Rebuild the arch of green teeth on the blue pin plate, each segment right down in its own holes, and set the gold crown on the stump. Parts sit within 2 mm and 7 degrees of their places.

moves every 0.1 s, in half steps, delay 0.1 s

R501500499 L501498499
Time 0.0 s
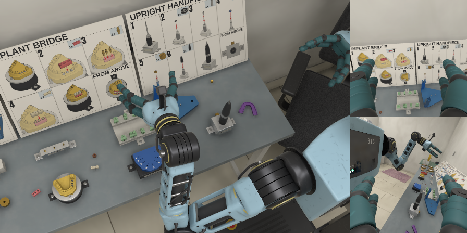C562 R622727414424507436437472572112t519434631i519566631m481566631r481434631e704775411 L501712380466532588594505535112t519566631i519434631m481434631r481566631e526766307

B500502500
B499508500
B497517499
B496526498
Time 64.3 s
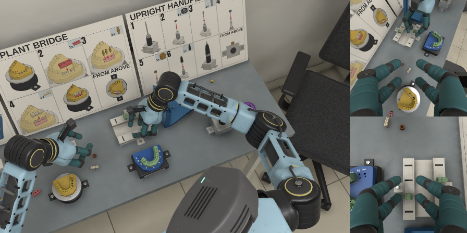C562 R493794391460590482459500591024t519480631i519520631m481520631r481479631e585753372 L455756358538582543576500434025t519520631i519480631m481480631r481520631e421753272

hold
hold
hold
Rm500497501r500504500
Rr500503501
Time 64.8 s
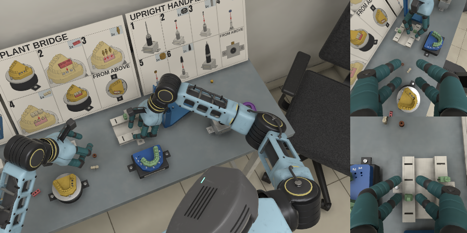C562 R493795391460590482459500591024t519480631i519520631m481520631r481480631e586754372 L455756358538582543576500434025t519520631i519480631m481480631r481520631e421753272

Rm500497501r500503501
Rm500497501r500503501
Rm500496500r500504500
Rm500496500r500505500
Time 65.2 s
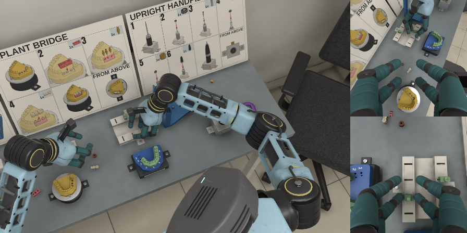C562 R493795391460590483460500591024t519480631i519520631m481517632r481483632e586754372 L455756358538582543576500434025t519520631i519480631m481480631r481520631e421753272

Rm500495499r500505499
Rm500495499r500506499
Rm500495499r500506498
Rm500495499
hold
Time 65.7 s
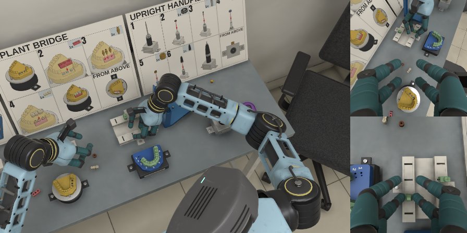C562 R493795391460590483460500591024t519480631i519520631m481514632r481487632e586754372 L455756358538582543576500434025t519520631i519480631m481480631r481520631e421753272

hold
R501490499r500505499
R501478499
R501454499e500478511
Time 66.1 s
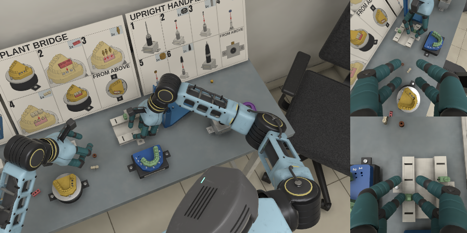C562 R493795391460590483460500591024t519480631i519520631m481514633r481487633e586754372 L455756358538582543576500434025t519520631i519480631m481480631r481520631e421753272

R503434497500502500500
R502430490500512500500
R501440483499522501500
R500460476499534501500
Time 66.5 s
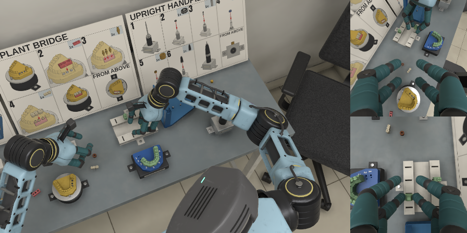C562 R493786391459590484462500593024t519480631i519520631m481514633r481487633e586751373 L455756358538582543576500434025t519520631i519480631m481480631r481520631e421753272

R501476472499544501500
R501486469500550500500
R501492466500552500500
R501494466499552501500
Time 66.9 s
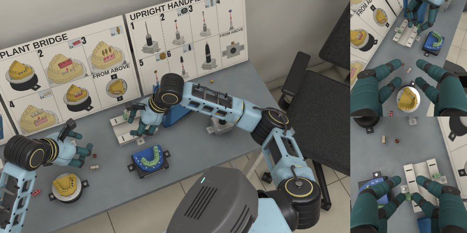C562 R493782387457590493484500599024t519480631i519520631m481514633r481487633e589751373 L455756358538582543575500434025t519520631i519480631m481480631r481520631e421753272

R501494466499552501500
R501494469499552501500
R501494466499552499500
R501494466499552499500
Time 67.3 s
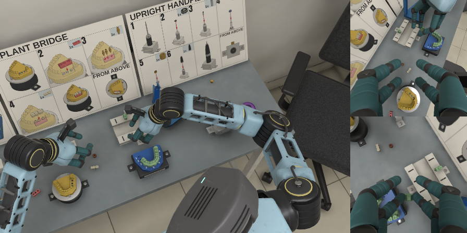C562 R493781383456590505512500599024t519480631i519520631m481514633r481487633e590753372 L455756358538582543575500434025t519520631i519480631m481480631r481520631e421753272

R501494466500552500500
R503494468500552500500e483506496
R503494468500552500500
R504494466500552500500
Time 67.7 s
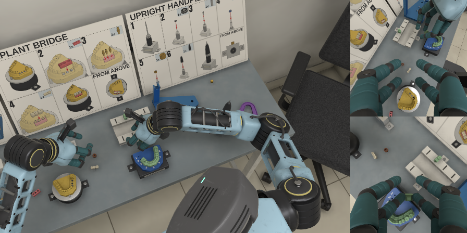C562 R493781378459590517538500592024t519480631i519520631m481514633r481487633e588755371 L455756358538582543575500434025t519520631i519480631m481480631r481520631e421753272

R504494466500552500500
R503494465500552500500
R504496466500552500500
R504500469500548500500
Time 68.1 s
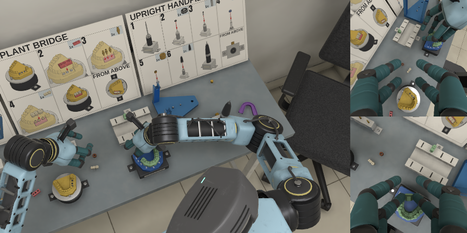C562 R493780373465590527562500578024t519480631i519520631m481514633r481487633e584756370 L455756358538582543576500434025t519520631i519480631m481480631r481520631e421753272

R505508473500540500500
R505518482500528500500
R503526489
R503522494
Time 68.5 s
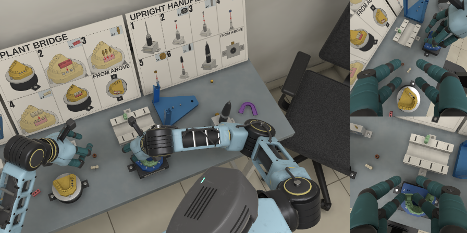C562 R494781370472590533577501564024t519480631i519520631m481514633r481487633e579758368 L455756358538582543576500434025t519520631i519480631m481480631r481520631e421753272

hold
hold
hold
R501500499
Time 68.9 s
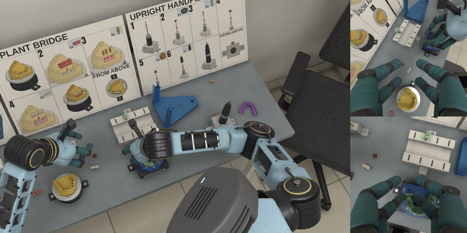C562 R494784370472590534578501563024t519480631i519520631m481514633r481487633e579760367 L455756358538582543576500434025t519520631i519480631m481480631r481520631e421753272

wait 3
R503502500
R503504500
R503510500e504498502
R501516499e504500502
R503516497
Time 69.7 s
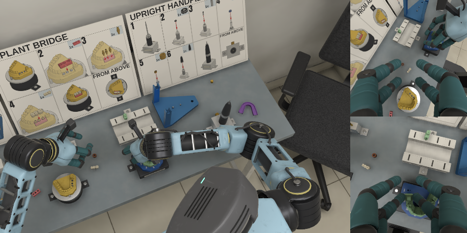C562 R494785370472590534578501563024t519480631i519520631m481514633r481487633e579760367 L455756358538582543576500434025t519520631i519480631m481480631r481520631e421753272

R503514497
R504512499
R504512499
R504514499
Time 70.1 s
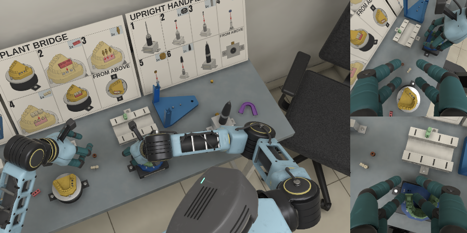C562 R494787369472590534578501563024t519480631i519520631m481514633r481487633e580760367 L455756358538582543576500434025t519520631i519480631m481480631r481520631e421753272

R503514497
R503512497
R503510497
hold
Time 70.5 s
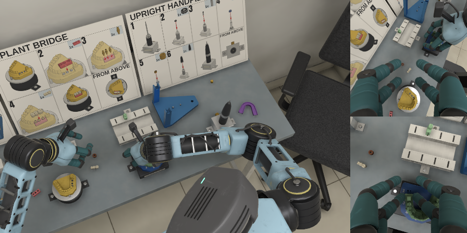C562 R494789369472590534578501563024t519480631i519520631m481514633r481487633e581761367 L455756358538582543576500434025t519520631i519480631m481480631r481520631e421753272

hold
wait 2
Rm500497499r500503499
Rm500499500r500501500
Rt500498500i500502500m500502500r500498500
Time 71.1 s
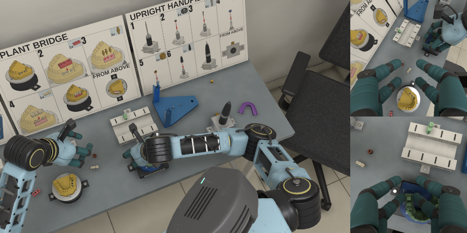C562 R494790369472590534578501563024t519480631i519520631m481514633r481487633e581761367 L455756358538582543576500434025t519520631i519480631m481480631r481520631e421753272

Rm500503500r500497500
R503492500t500501500i500499500
R503484500m500505499r500496499
R501470501t500501500i500499500m500505499r500494499
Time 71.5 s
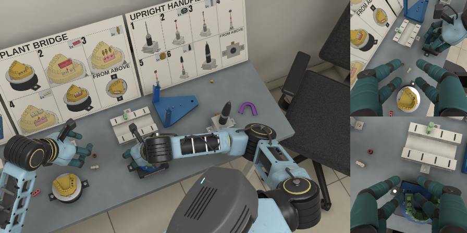C562 R494790369472590534578501563026t519479631i519521631m481517633r481484633e581761367 L455756358538582543576500434025t519520631i519480631m481480631r481520631e421753272

R498460504500496500500m500503499r500496499
R495462515501484501500m500501499r500498499
R490474528503470503500
R486486540501460504500
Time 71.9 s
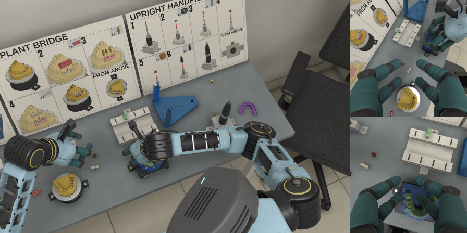C562 R493785370471590533576501564024t519480631i519520631m481521632r481480632e580760368 L455756358538582543576500434025t519520631i519480631m481480631r481520631e421753272

R482496546501454504500e526478517
R481498547501450504500m500499500
R480500549503450506500
R480500549501448507500
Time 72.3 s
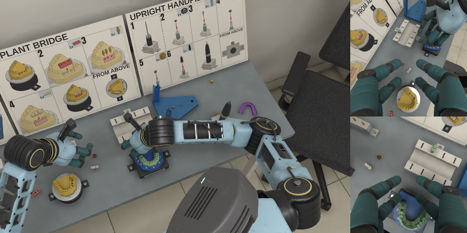C562 R490784376464589526560501580024t519480631i519520631m481521631r481480631e583757370 L455756358538582543576500434025t519520631i519480631m481480631r481520631e421753272

R482500549501448507500
R482500549501448507500
R482500549503450506500
R482500549503450506500
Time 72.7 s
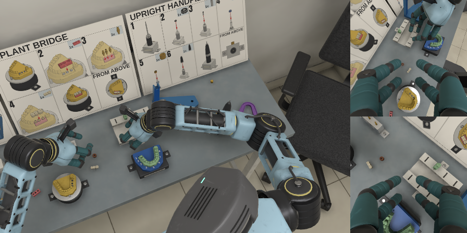C562 R487784383455588515536502593024t519480631i519520631m481520631r481480631e586754372 L455756358538582543576500434025t519520631i519480631m481480631r481520631e421753272

R482500549503450506500
R482500549501448507500
R482500549501448507500
R484500547503448506500
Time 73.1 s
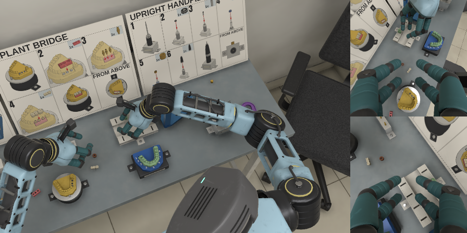C562 R484784391451587503510502599024t519480631i519520631m481520631r481480631e584752373 L455756358538582543576500434025t519520631i519480631m481480631r481520631e421753272

R484502547503450506500
R482500549503450506500
R484502547503450506500
R487512542501454504500
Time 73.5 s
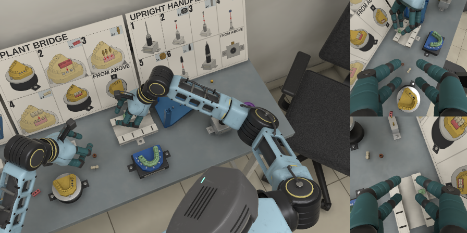C562 R481785398450586490483502598024t519480631i519520631m481520631r481480631e578749373 L455756358538582543576500434025t519520631i519480631m481480631r481520631e421753272

R490524534503462503500
R495538521503476503500
R498548510
R501546504
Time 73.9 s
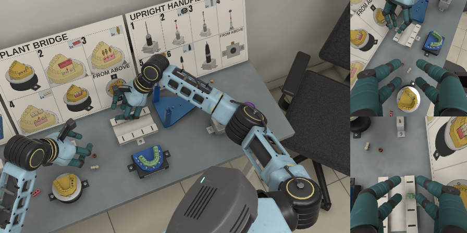C562 R478788404451585479462501592024t519480631i519520631m481520631r481480631e569746372 L455756358538582543576500434025t519520631i519480631m481480631r481520631e421753272

R503538500
R503524500
hold
hold
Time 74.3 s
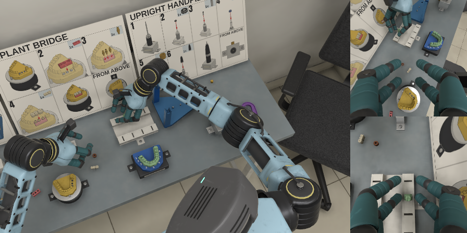C562 R478794404451585479460500592024t519480631i519520631m481520631r481480631e567748371 L455756358538582543576500434025t519520631i519480631m481480631r481520631e421753272

hold
hold
Rm500496500r500504500
Rm500497501r500503501
Rm500497501r500503501
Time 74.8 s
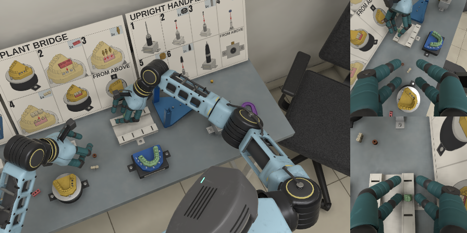C562 R478795404451585479460500592024t519480631i519520631m481518631r481481631e567748371 L455756358538582543576500434025t519520631i519480631m481480631r481520631e421753272

Rm500497501r500503501
Rm500496500r500504500
Rm500495499r500505499
Rm500495499r500505499
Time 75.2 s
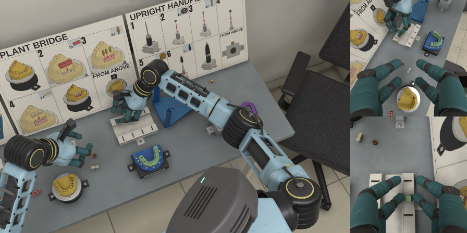C562 R478795404451585479460500592024t519480631i519520631m481515632r481485632e567748371 L455756358538582543576500434025t519520631i519480631m481480631r481520631e421753272

Rm500495499r500505499
Rr500505499
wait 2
R503492497m500495499
R503480497
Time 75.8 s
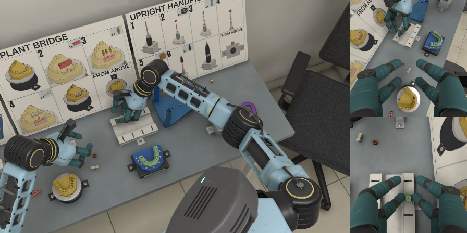C562 R478795404451585479460500592024t519480631i519520631m481514632r481486633e567748371 L455756358538582543576500434025t519520631i519480631m481480631r481520631e421753272

R503456497
R503434497e507472513
R506430492500508500500
R509438483500518500500
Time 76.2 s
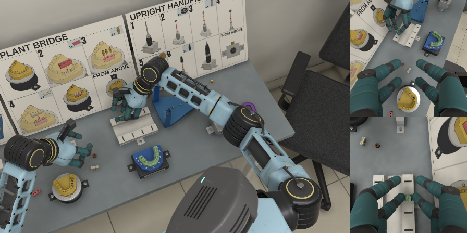C562 R478790404451585479460500592024t519480631i519520631m481514633r481486633e568746372 L455756358538582543576500434025t519520631i519480631m481480631r481520631e421753272

R513456472500530500500
R517474463499540501500
R517488457499546501500
R518492454499548501500
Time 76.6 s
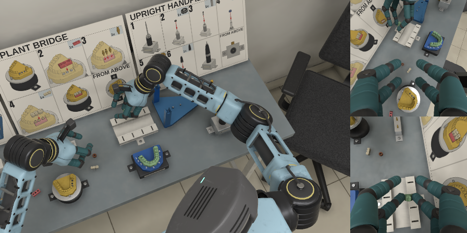C562 R479782401449585486472499596024t519480631i519520631m481513633r481486633e575746374 L455756358538582543575500434025t519520631i519480631m481480631r481520631e421753272

R519494453499548501500
R519494453499548501500
R520494454499550501500
R519494456499550501500
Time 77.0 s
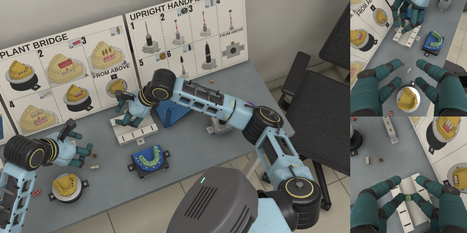C562 R482781394447585501501499600024t519480631i519520631m481513633r481486633e585751373 L455756358538582543575500434025t519520631i519480631m481480631r481520631e421753272

R519494456499550501500e519508497
R519494456497550500500
R519494456497550500500
R520496454500550500500 L501500499
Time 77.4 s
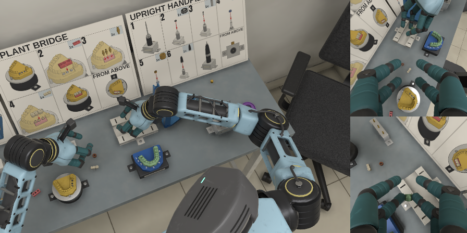C562 R485780389448585513524500597024t519480631i519520631m481513633r481486633e587752373 L455756358538582543575500434025t519520631i519480631m481480631r481520631e421753272

R520496454500550500500
R520494457500550500500
R519494456500550500500
R519494456500550500500
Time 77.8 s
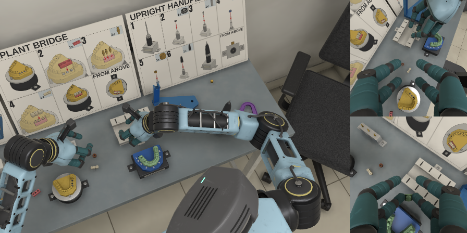C562 R488780383453585526549500587024t519480631i519520631m481513633r481486633e587754372 L455756358538582543575500434025t519520631i519480631m481480631r481520631e421753272

R520494454500550500500
R522496456500548500500e468510492
R520502460500544500500
R517510465500538500500
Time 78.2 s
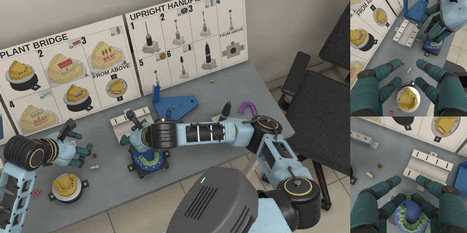C562 R491779376461584537570500572024t519480631i519520631m481513633r481486633e583756370 L455756358538582543576500434025t519520631i519480631m481480631r481520631e421753272

R511520476
R508526485499514499500
R505522493
hold
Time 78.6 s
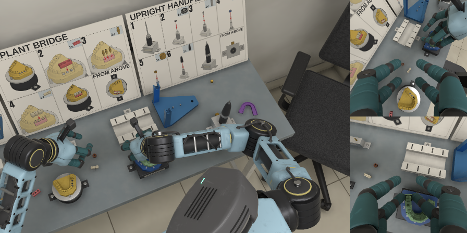C562 R493782372468585543580500560024t519480631i519520631m481513633r481486633e580759369 L455756358538582543576500434025t519520631i519480631m481480631r481520631e421753272

hold
hold
hold
R503502500
R501506499
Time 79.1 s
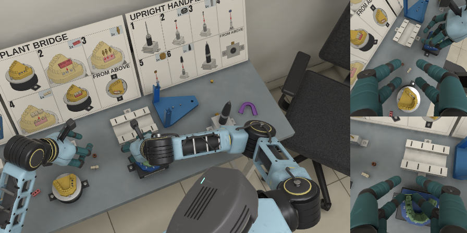C562 R493783372469585543581500559024t519480631i519520631m481513633r481486633e580759368 L455756358538582543576500434025t519520631i519480631m481480631r481520631e421753272

R501512499
R503516497
R503516497
R504514499
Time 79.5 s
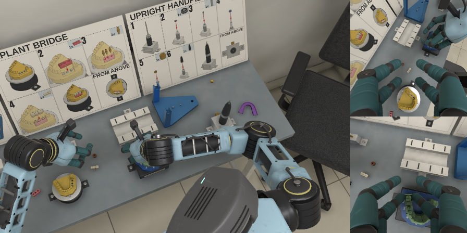C562 R493785372469585543581500559024t519480631i519520631m481513633r481486633e581760368 L455756358538582543576500434025t519520631i519480631m481480631r481520631e421753272

R503512497
R503512497
R503512497
R503514497
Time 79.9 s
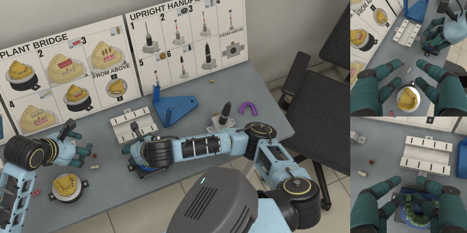C562 R493787372469585543581500559024t519480631i519520631m481513633r481486633e581761367 L455756358538582543576500434025t519520631i519480631m481480631r481520631e421753272

R504512499
R503510500
R503506500
R501504499
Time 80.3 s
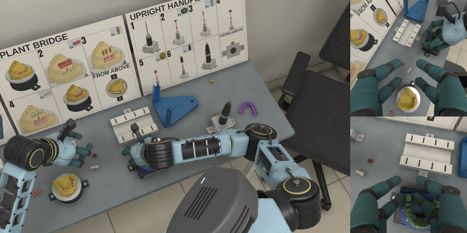C562 R493789372469585543581500559024t519480631i519520631m481513633r481486633e582762367 L455756358538582543576500434025t519520631i519480631m481480631r481520631e421753272

hold
hold
hold
Rm500498499r500502499
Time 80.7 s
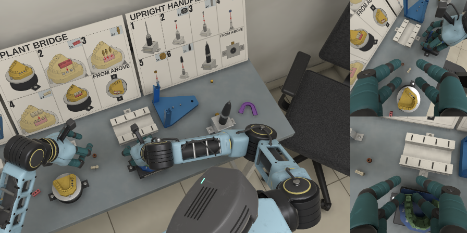C562 R493790371469585543581500559024t519480631i519520631m481513633r481486633e582762367 L455756358538582543576500434025t519520631i519480631m481480631r481520631e421753272

Rm500499500r500499500
Rt500498500i500502500m500502500r500498500
Rt500499500i500501500m500503500r500497500
R503494500t500501500i500499500r500498500
R503488500m500505499r500495499
R507474502t500501500i500499500m500506499e497486508
R511460506m500504499r500497499e500480511
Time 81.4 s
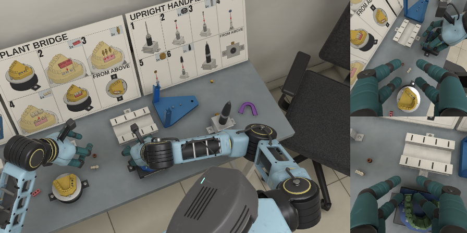C562 R493789372469585543581500559024t519480631i519520631m481517633r481482633e582762367 L455756358538582543576500434025t519520631i519480631m481480631r481520631e421753272

R526444520501502501500r500499499e513474518
R541432536m500500499
R563424554503504500500
R578420567
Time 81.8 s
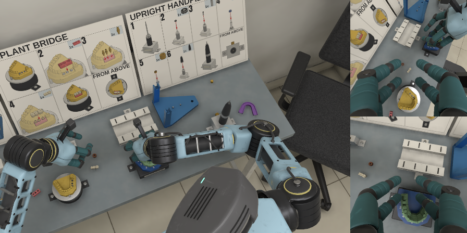C562 R495782374469585543581500558024t519480631i519520631m481521632r481479631e584758369 L455756358538582543575500434025t519520631i519480631m481480631r481520631e421753272

R586418576503504500500r500501500
R593418580501504501500e581458518
R593420583501506501500e583456513
R594426585
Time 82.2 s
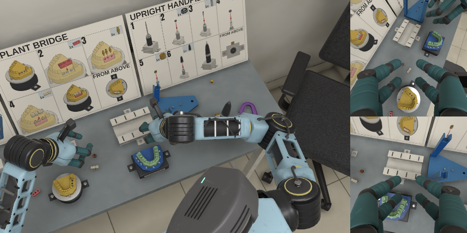C562 R507770385469584544582500557024t519480631i519520631m481520631r481480631e594753372 L455756358538582543575500434025t519520631i519480631m481480631r481520631e421753272

R588444587503506500500
R584468589
R578496594503506500500
R572520596
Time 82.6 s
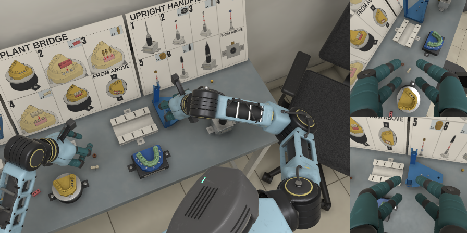C562 R521761398469584545583500555024t519480631i519520631m481520631r481480631e607748373 L455756358538582543575500434025t519520631i519480631m481480631r481520631e421753271

R568534601503504500500
R568542601503504500500
R566546602503506500500
R566546602e539494483
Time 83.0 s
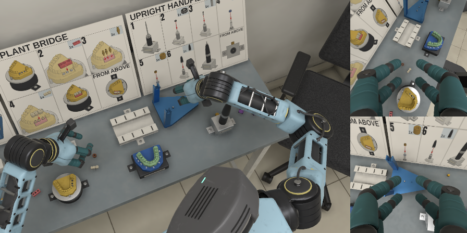C562 R531765413470583546584500554024t519480631i519520631m481520631r481480631e616747369 L455756358538582543576500434025t519520631i519480631m481480631r481520631e421753271

R567548599503506500500
R565548600
R567548599504506502500
R565548600
